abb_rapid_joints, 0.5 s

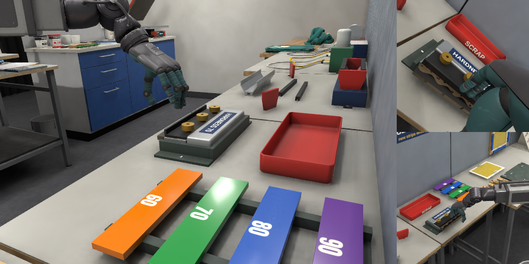R joints -15 88 35 -27 -62 50, 653 96 79, 0 0 -100, 89 -46 0, 65, tips 15 7 122, 21 87 123, 4 88 123, -12 89 119, -28 88 105. Torso joints 616. Base. Camera 686 -621 262, 5 94 -35, 100 -7 -4
MoveAbsJ [-14.9,88.2,35.3,-27.1,-61.9,49.7], vmax, fine, tool0;
g_MoveTo 65.4;
Set_thumb [15.1,6.8,122.1];
Set_index [21.1,86.8,122.8];
Set_middle [3.8,87.7,123.0];
Set_ring [-12.4,88.8,119.4];
Set_little [-28.0,87.7,104.7];
Set_torso [616.0];
Set_base [0.0,0.0,0.0];

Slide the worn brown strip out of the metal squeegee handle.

MoveAbsJ [-13.5,87.7,48.4,-37.1,-83.3,84.8], vmax, fine, tool0;
g_MoveTo 52.9;
Set_thumb [15.2,12.7,121.7];
Set_index [21.1,82.5,123.0];
Set_middle [3.8,84.1,122.6];
Set_ring [-12.5,85.6,119.5];
Set_little [-28.0,87.0,105.2];
